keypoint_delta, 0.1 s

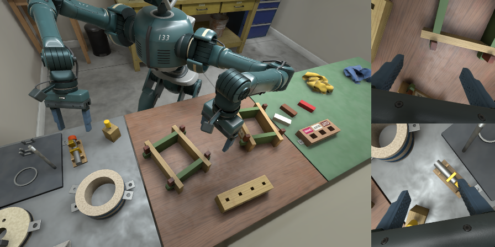R -325 481 350, 1 91 -41, -100 1 1, 76. L 130 456 318, 0 100 0, -63 0 77, 90. Base. Camera 634, 6 78 63, 100 -8 0

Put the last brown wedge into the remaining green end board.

done
